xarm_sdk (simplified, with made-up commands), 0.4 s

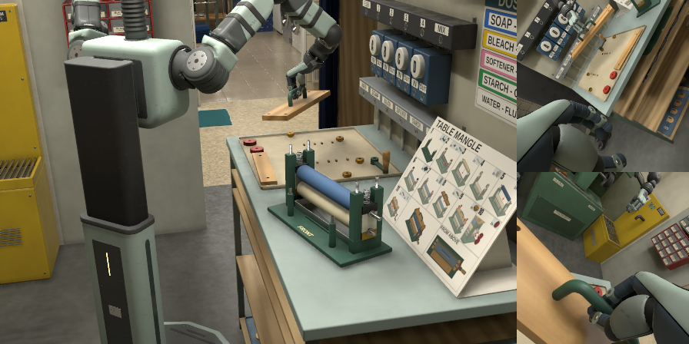R 447 -287 1095, 0 2 -100, 5 100 2, 0, tips 12 38 102, 18 42 105, 4 41 102, -10 39 101. L 354 316 1109, 4 1 -100, -43 90 -1, 30, tips 13 -18 104, 20 -60 105, 6 -61 105, -8 -34 56. Base. Camera -1240 -1161 1605, 79 48 -38, 51 -86 -3
right.set_servo_cartesian([446.7, -287.3, 1094.8, 179.1, 0.1, 177.4])
right.set_gripper_position(0)
right.move_thumb(12.3, 37.5, 102.1)
right.move_index(18.5, 42.0, 105.4)
right.move_middle(4.3, 40.7, 102.5)
right.move_ring(-9.8, 39.0, 100.6)
left.set_servo_cartesian([353.9, 316.2, 1108.6, -179.6, 2.2, -154.3])
left.set_gripper_position(313)
left.move_thumb(12.5, -18.1, 104.0)
left.move_index(19.7, -60.1, 105.0)
left.move_middle(5.7, -60.6, 105.5)
left.move_ring(-8.3, -34.1, 55.5)
base.move(0.0, 0.0, 0.0)

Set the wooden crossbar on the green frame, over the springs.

right.set_servo_cartesian([430.6, -307.3, 1139.3, 179.5, 0.2, 161.6])
right.move_thumb(18.3, 62.5, 88.1)
right.move_index(14.8, 20.8, 94.1)
right.move_middle(4.3, 36.4, 99.9)
right.move_ring(-9.4, 37.0, 99.6)
left.set_servo_cartesian([353.7, 316.3, 1108.6, -179.6, 2.2, -154.3])
left.set_gripper_position(311)
left.move_thumb(12.6, -18.2, 104.0)
left.move_index(19.7, -60.2, 105.0)
left.move_middle(5.7, -60.5, 105.5)
left.move_ring(-8.3, -34.0, 55.6)
